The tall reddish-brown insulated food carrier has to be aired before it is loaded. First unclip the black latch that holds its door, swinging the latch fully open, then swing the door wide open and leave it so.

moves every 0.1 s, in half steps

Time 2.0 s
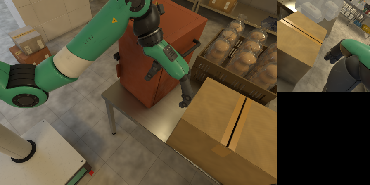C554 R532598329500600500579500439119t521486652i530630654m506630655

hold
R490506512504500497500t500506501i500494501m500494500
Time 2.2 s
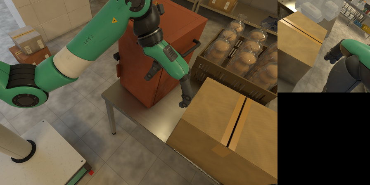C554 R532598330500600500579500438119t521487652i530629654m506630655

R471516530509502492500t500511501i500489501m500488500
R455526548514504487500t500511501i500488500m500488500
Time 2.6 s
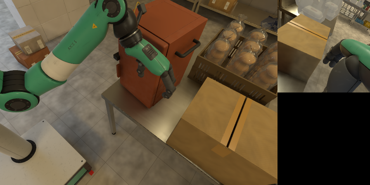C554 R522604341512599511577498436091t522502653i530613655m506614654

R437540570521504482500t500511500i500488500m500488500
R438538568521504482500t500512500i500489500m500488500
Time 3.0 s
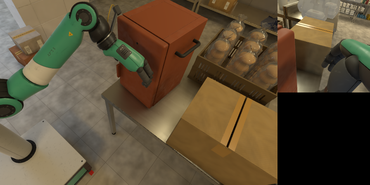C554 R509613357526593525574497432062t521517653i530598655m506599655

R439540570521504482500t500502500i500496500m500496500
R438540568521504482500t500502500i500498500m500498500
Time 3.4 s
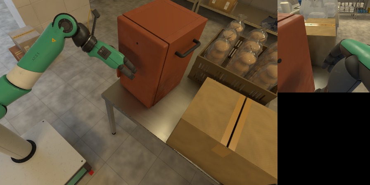C554 R496621373541584537570497429055t522520653i530595655m506596655

R437540570521504482500t500503500i500497500m500498500
R437540570521504482500t500497500i500503500m500501500
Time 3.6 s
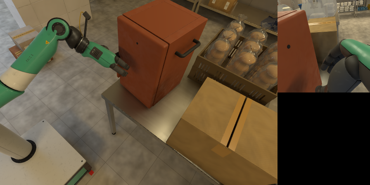C554 R489625381548577542569497427047t522525653i530591654m506593654

R438540568521504483500
R441542569519504484500
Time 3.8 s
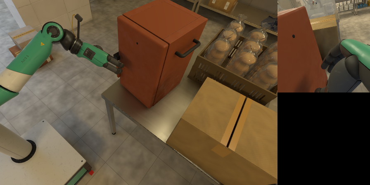C554 R482629389553571547567498426054t522521653i530595655m506596654

R441540569519504482500
R445536560519504484500
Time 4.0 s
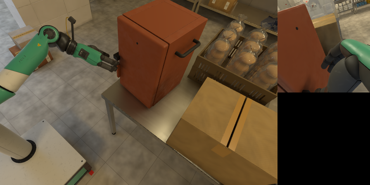C554 R476633397559563550565499424055t522520653i530595655m506596654

R457528548516502489500
R475518529509502492500
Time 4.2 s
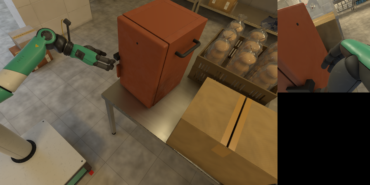C554 R472636401562558552565500424055t522520653i530595655m506596654

R490506512504500497500
hold
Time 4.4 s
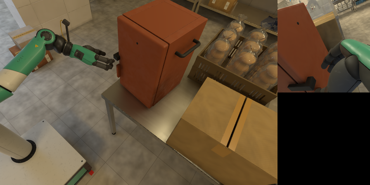C554 R471636402563557553564500424055t522520653i530595655m506596654

hold
hold
hold
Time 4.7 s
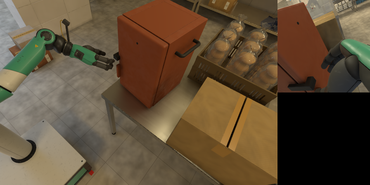C554 R471636402563557553565500424055t522520653i530595655m506596654

R515510511
R529522525
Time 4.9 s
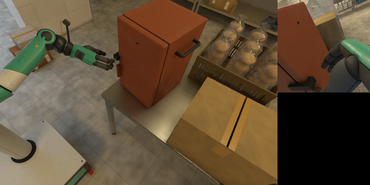C554 R472637403563557553565500424055t522520653i530595655m506596654

R535526530
R533524530
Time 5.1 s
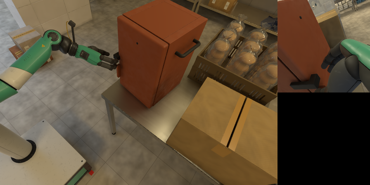C554 R476640407563557553565500424055t522520653i530595655m506596654

R522520530
R508514527
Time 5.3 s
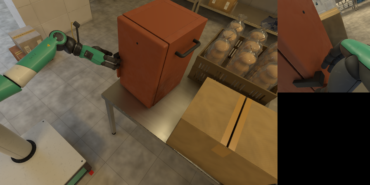C554 R479643410563557553565500424055t522520653i530595655m506596654

R487508525
R468502523
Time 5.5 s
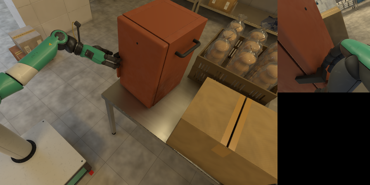C554 R478644413563557553565500424055t522520653i530596655m506596654

R459498527
R457500531
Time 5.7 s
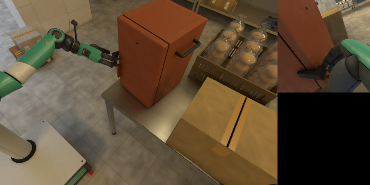C554 R474644415563557553565500424056t522520653i530597655m506596654

R463500538
R468500543
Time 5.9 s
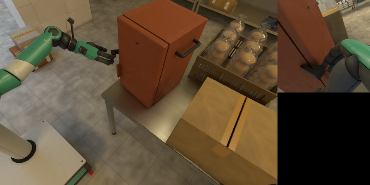C554 R469644420563557553564500424056t522520653i530597655m506596654

R476500544
R486498540i500498500
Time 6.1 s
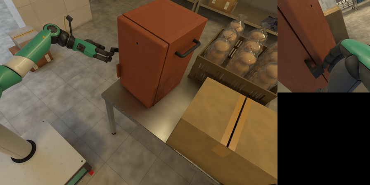C554 R467644424563557553564500423056t522520653i530596655m506596654

R493500524
R498500509i500499500
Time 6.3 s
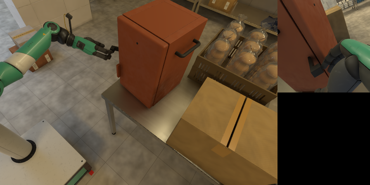C554 R466643427563557553564500423056t522520653i530596655m506596654

Ri500499500
hold
R501502496t500503500i500499500m500497500
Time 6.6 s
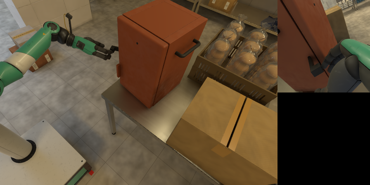C554 R466644428563557553564500423056t522520653i530597655m506596654

R507512474t500508500m500492500
R512524447t500501500m499500500
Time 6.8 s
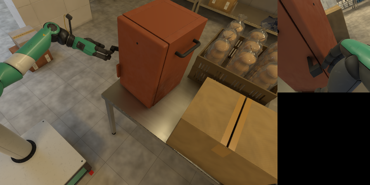C554 R466645425563557553565500424051t522523653i530596655m506592654

R521536432t500507499i500494499m500499499
R529542431t500501500i500498500m500498500
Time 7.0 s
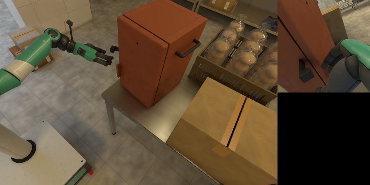C554 R468649418562557553565500424048t522525653i530594654m505593654

R535546432t500503500i500494500m500496500
R536548438t500502501m500496501
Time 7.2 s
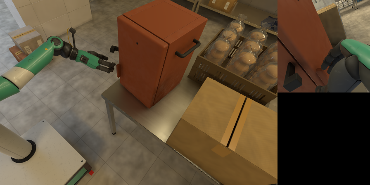C554 R472654410562557553565500424044t522527653i529592655m506590654

R537542462t500503500i500495500m500496500
R535532491t499503500i500495500m500496500
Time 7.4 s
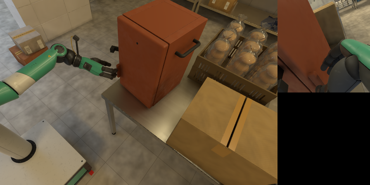C554 R476659406562557553565500424039t522528653i529588654m506587655

R533524512t500505499i500497499m500498499
R528518519t501516497i500491498m500495499
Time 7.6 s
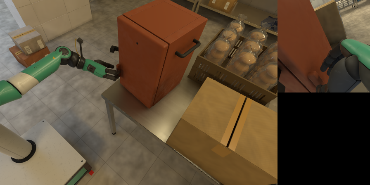C554 R480661407562557553565500424034t521530653i529585654m506585654

R517510515t500502500i500496500m500496500
R508502509t499504501i500493501m500491501
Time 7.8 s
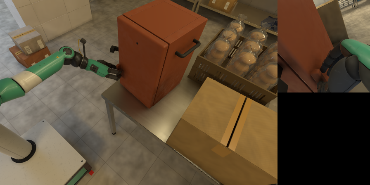C554 R482663409563557553565500424022t522539652i529581653m506582654

Rt499505502i500492502m500490501
R500498502t500508501i500494501m500495500
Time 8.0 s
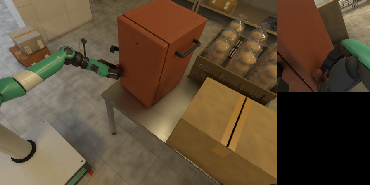C554 R483663409563557553565500424018t521539653i529577655m506576655

Rt500504500i500495500m500496500
Rt501508496i500494497m500497498
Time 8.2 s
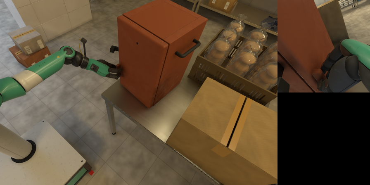C554 R482663409563557553565500424013t521541654i529574655m506575655

R500500498t502517493i500489495m501494497
R491500487500498500500t502519493i500489495m501494497
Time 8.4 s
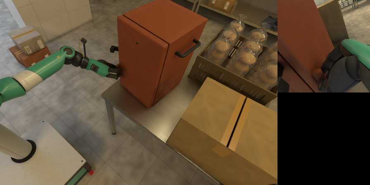C554 R482663409562557553565500424010t521542652i530572654m506573654

R480498473500496500500t503526490i500485494m501492496
R468498451500492500500t504531487i499481492m500490495
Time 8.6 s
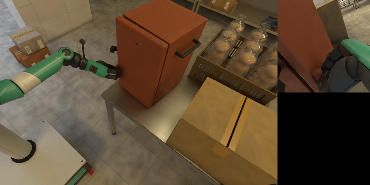C554 R480663407562558554566500425010t521542652i530571654m506573654

R461498437500488500500t505532487i499481492m500489495
R460498422502488500500i500480492m500488495
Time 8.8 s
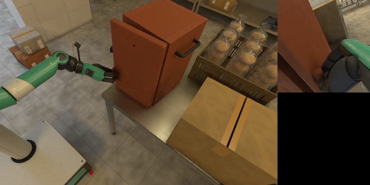C554 R476663400559558557569500428009t520543652i529572654m506574654

R463500418502488500500t505524491i500485494m501490496
R470500420500490498500t502508498i499495498m500496499
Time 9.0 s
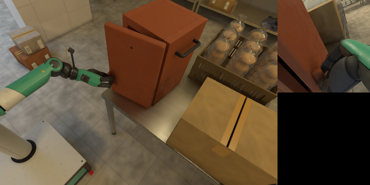C554 R471663391556558560573501432009t520544652i531571654m506574654

R479498429500490498500t500499500i499500499m500500499
R487500446t501498500i499501499m500501499
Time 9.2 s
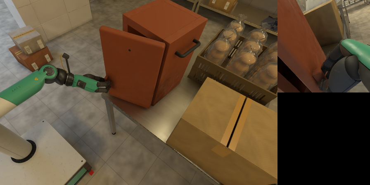C554 R469663384553558562576500435011t519542652i529573654m505575655

R491500465500498500500t501498500i500501500
R497500484500498500500t501498500i500502500m500503500
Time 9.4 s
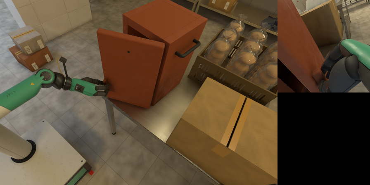C554 R468663380553558563576500436013t519541652i529574654m506575654

Rt501495500i500506500m500506500
Rt502487500i500513500m500512500
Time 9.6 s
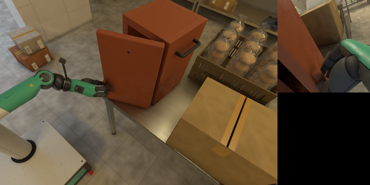C554 R468663379552558563577500436016t520539652i529575654m506577654

Rt501489501
Rt501493501i501507501m500506501
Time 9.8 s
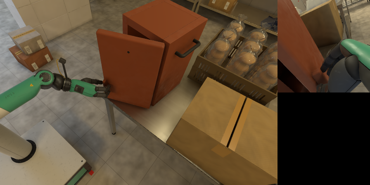C554 R468663379552557563577500436036t521530652i529586654m506586654

R498498500500502500500
R494486501500516500500t500494500i500507500m500506500
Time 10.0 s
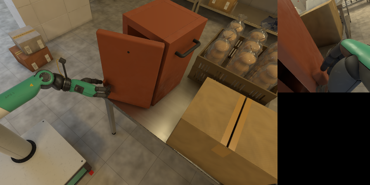C554 R468663379553558563577500436040t521528653i530588655m506588655

R491468504500530500500t500489500i500512500m500512500
R491450514500536500500t500484500i500516500m500516500
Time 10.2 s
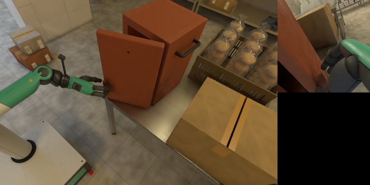C554 R467659379559557557569500428051t521523653i530594654m506594654

R495436526500536500500t500482500i500517500m500517500
R501432535500536500500t500485500i500514500m500514500
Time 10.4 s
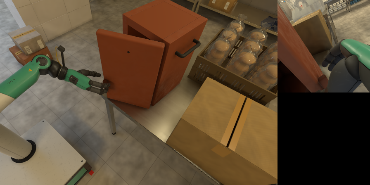C554 R466653381567557548558500419073t521512653i530605655m506605655

R508432537498536500500i500508500
R521442532498538500500
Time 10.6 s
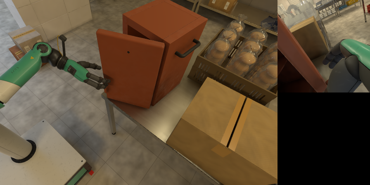C554 R467645384573557538547500412088t521504653i530613655m506613655

R537454523500538500500
R547468509500536502500
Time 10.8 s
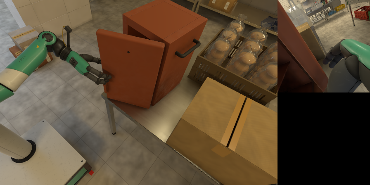C554 R470641386577557530537500407090t521503653i530613655m506613655

R546480495500534502500
R525490474500522500500
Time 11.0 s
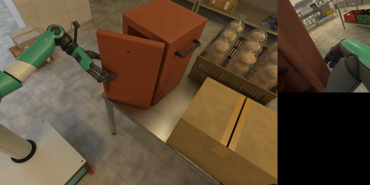C554 R476638386580557517521501402090t521502653i530613655m506613655

R503496456
R485498438
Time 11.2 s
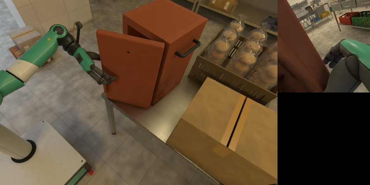C554 R477638382581557515518500402091t521502653i530613655m506613655

R478498423t501501500
R477500409
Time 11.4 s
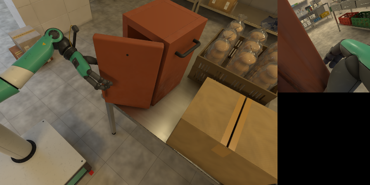C554 R475637372581557515518501402091t521502653i530613655m506613655

R482500404
R492500400
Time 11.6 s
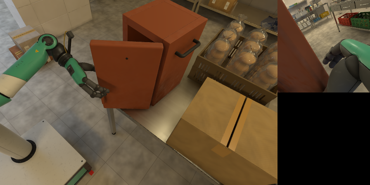C554 R473637362580557515518501402090t522503653i530613655m506613655

R498500398
R508500398
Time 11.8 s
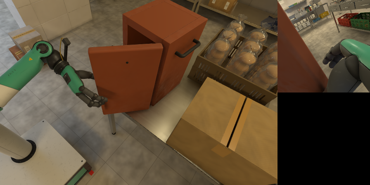C554 R472637350580557515518501402090t522503653i530613655m506613655

R516500399
R525500401
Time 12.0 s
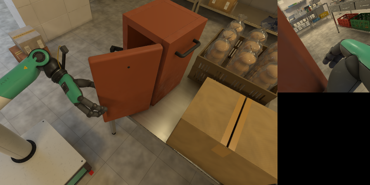C554 R474637339580557516518501402090t522502653i530613655m506613655

R533500403
R542500408
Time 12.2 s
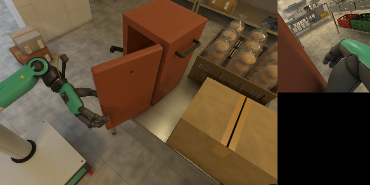C554 R478637328580557516518501402090t522502653i530613655m506613655

R552500412
R559500419
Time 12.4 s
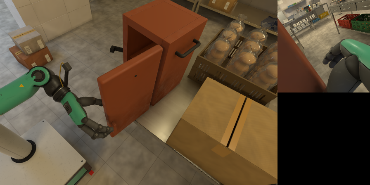C554 R483637319580558516519501402090t522502653i530613655m506613655

R566500423
R575498430
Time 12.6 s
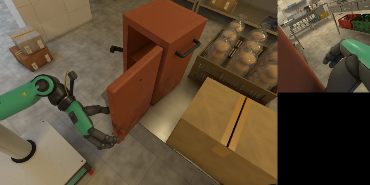C554 R490638310580557516519501402090t522502653i530613655m506613655

R581498437
R587500444
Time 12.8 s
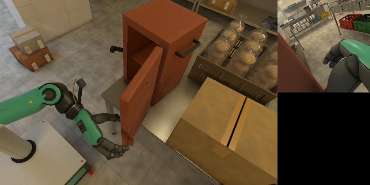C554 R499637303580557516518501402090t522502653i530613655m506613655

R592500451
R596498462
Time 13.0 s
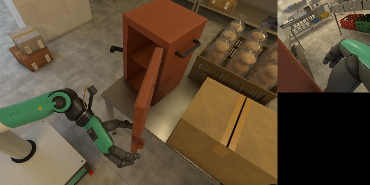C554 R507638298581557516518501402090t522502653i530613655m506613655

R596498470
R590498480
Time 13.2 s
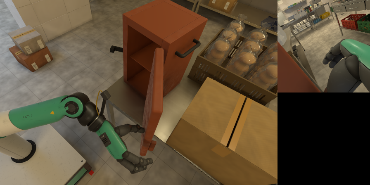C554 R520638294581557515518501402090t522502653i530613655m506613655

R581498488
R564498495
